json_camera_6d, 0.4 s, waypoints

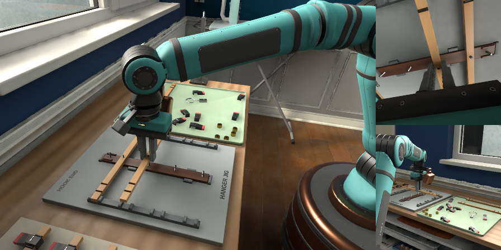R -100 76 620, -4 84 55, -97 -16 17, 14. Base. Camera 467, 4 -84 -55
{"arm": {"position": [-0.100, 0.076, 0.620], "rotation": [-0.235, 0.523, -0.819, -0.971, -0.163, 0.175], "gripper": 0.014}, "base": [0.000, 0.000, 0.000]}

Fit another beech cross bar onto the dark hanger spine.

{"arm": {"position": [-0.100, 0.084, 0.625], "rotation": [-0.235, 0.523, -0.819, -0.971, -0.163, 0.175], "gripper": 0.000}, "base": [0.000, 0.000, 0.000]}
